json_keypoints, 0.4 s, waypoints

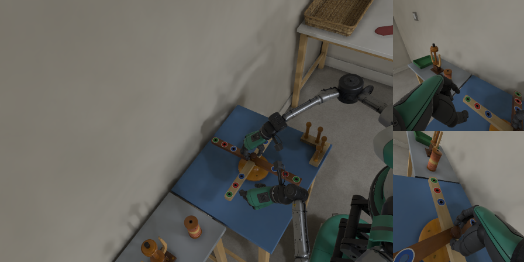R 598 -66 118, -1 -1 -100, 85 52 -1, 32, tips 15 23 125, 24 70 126, 7 70 125, -10 40 65, -22 39 59. L 534 146 233, 45 -45 -77, -71 -71 0, 28, tips 16 -17 125, 16 -77 126, 7 -43 74, -10 -40 66, -21 -39 59. Base. Camera 314 674 1401, 36 -48 -80, -89 -43 -15
{"right": {"points": [599.1, -64.6, 237.7, 576.1, -79.6, 118.0, 620.2, -52.8, 117.3], "thumb": [14.8, 23.2, 124.5], "index": [23.9, 70.2, 125.7], "middle": [6.7, 69.5, 124.9], "ring": [-9.9, 39.6, 65.5], "little": [-21.6, 39.2, 59.4]}, "left": {"points": [479.5, 200.3, 324.7, 517.2, 128.8, 232.8, 550.9, 162.7, 232.7], "thumb": [15.5, -17.3, 124.5], "index": [15.6, -76.7, 125.9], "middle": [6.5, -43.5, 73.9], "ring": [-9.8, -40.2, 65.8], "little": [-21.4, -38.8, 59.4]}, "base": [0.0, 0.0, 0.000]}

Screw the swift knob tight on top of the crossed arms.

{"right": {"points": [599.3, -65.9, 239.6, 592.4, -90.5, 119.6, 605.8, -41.6, 119.6], "thumb": [14.9, 24.7, 124.6], "index": [23.8, 69.5, 125.7], "middle": [6.7, 68.9, 124.7], "ring": [-10.1, 40.6, 65.7], "little": [-21.5, 39.2, 59.2]}, "left": {"points": [479.8, 200.5, 324.7, 517.4, 129.1, 232.8, 551.2, 163.0, 232.7], "thumb": [15.6, -17.3, 124.5], "index": [15.6, -77.0, 125.9], "middle": [5.7, -43.6, 73.4], "ring": [-9.8, -40.2, 65.1], "little": [-21.2, -38.8, 59.5]}}
